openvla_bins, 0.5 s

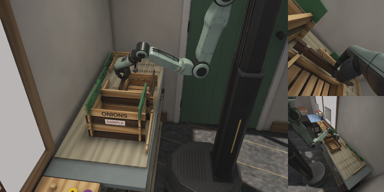R -122 -114 1500, 4 58 81, -96 -20 19, 0, tips 20 46 148, 22 69 150, 8 52 80, -13 45 71. Base. Camera 948, -1 -81 -58

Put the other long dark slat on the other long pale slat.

128 136 133 128 128 128 0 128 128 128 128 128 128 128 128 128 128 128 128 128 128 128
